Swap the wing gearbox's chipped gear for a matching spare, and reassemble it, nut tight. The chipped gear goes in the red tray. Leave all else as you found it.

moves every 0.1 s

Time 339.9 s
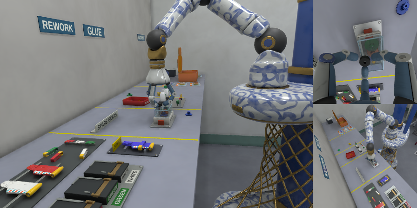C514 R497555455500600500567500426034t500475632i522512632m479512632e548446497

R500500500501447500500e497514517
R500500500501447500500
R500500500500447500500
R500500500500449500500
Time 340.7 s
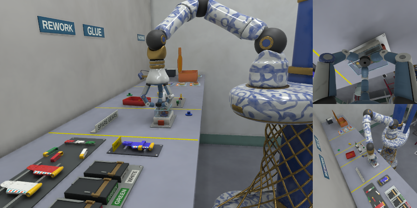C514 R497555455500600500594500534034t500475632i522512632m479512632e547456508

hold
hold
R500500501500502500500t500504500i498499500m502499500
R500501500500504500500t500509500i493496500m507496500
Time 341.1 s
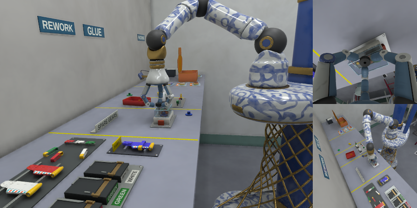C514 R497555455500600500595500532031t500477632i521512632m480512632e547456508

R500501500500514500500t500502500i498499500m501499500
R500500500500526500500t500505497i492496496m508495496
R501500500500540500500t500498500i497499500m500500501
R501500500500550500500t500498501i497498501m499500501
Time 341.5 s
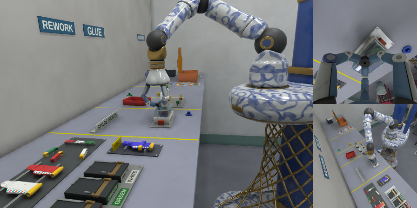C514 R497556455500600500599500486023t500480632i516509632m483510632e547453505

R500499500500554500500t500502499i496498498m504497498e502487487
R499500499500555500500t500509495i488493491m513492491
R499500500499556500500t500515490i481490484m520489484
R500499500499556500500t500513492
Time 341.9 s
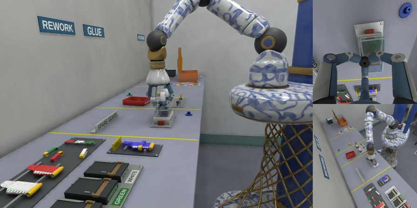C514 R497556455500600500557500418019t500482631i515507631m485509631e548447498

R500499500500555500500i482491486m517490486
R500498500500555500500i483491487m517490487
R500498500500556500500e502491484
R500499500500555500500
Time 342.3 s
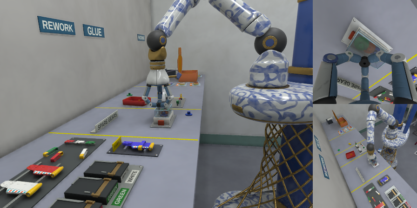C514 R497556455500600500488500401018t500482631i515507631m485509631e549442490

R500499500499555500500
R500498500499555500500
R500498501500555500500
R500499500500556500500
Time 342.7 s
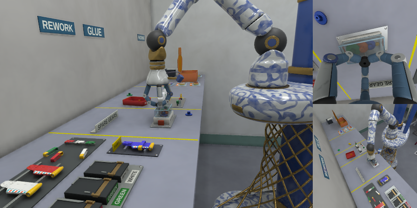C514 R497556455500600500418500442018t500482631i515507631m486509631e550439482

R501499500499556500500
R501498500499555500500e503495486
R501499500500555500500
R501499500500556500500
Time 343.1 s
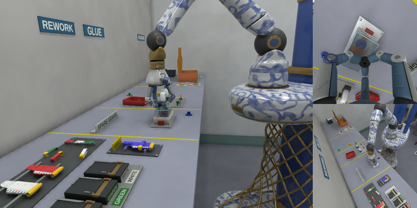C514 R497556455500600500405500532018t500482631i515507631m486509631e551437475

R501498500500555500500
R501499500500555500500
R501499500500555501500
R501498500500555501500i482492487e503497486
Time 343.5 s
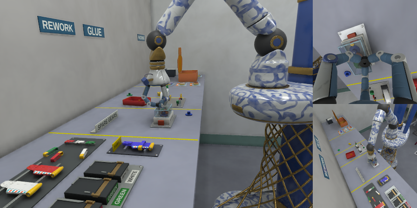C514 R497556455500600500451500587018t500482631i515507631m486509631e552435467

R501498500500555500500
R501499500500555500500
R501499500500555501500
R501498500500555501500
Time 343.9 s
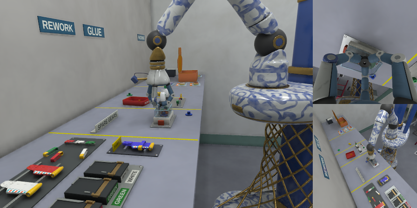C514 R497556455500600500540500592018t500482631i515508631m486509631e552435460

R501498500500555500500
R501499500500554500500e502501487
R501498500500544501500
R501498500500531501500
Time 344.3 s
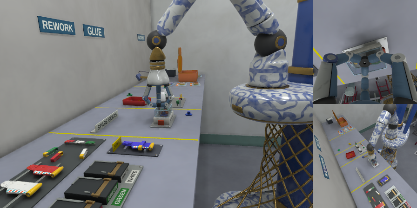C514 R497556455500600500591501542018t500482631i515508631m485509631e553435454

R500498500500517500500
hold
hold
hold
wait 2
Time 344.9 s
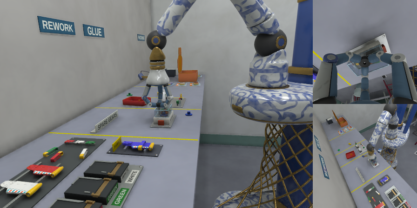C514 R497556455500600500594500534018t500482631i515508631m485509631e553436453

R501497500
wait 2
R501497500500499500500t500506496i490495494m509495494
R501496500500498500500t500500499i499500500m501500500
R500496500500496500500t500499500i501500500m499500500
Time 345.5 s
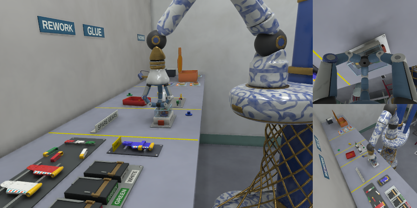C514 R497556455500600500593500536021t500481632i516508632m484509632e554435453

R500497500500492500500t500499499i501501499m499501499
R500498500500475500500t500498499i501501499m499501499
R501499501500458500500t500498499i501501499m499501499
R500500500501451500500t500495501i505503500m496503500
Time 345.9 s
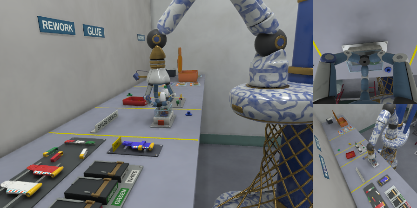C514 R497555455500600500569500573025t500479631i517510632m483510631e554435456

R500500500501450500500m496503501
R500500500500449499500i504502501
R500500500500449499500m498501501
R500500500500449500500e498500518
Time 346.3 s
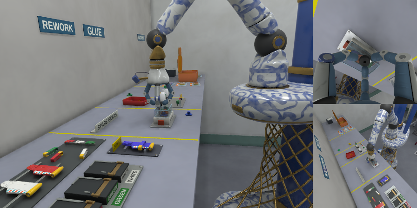C514 R497555455500600500499500600034t500475632i522512632m479513632e553435462

R501500500500450500500
R500500501500450500500
R500500500500450499500
R500500500500449499500
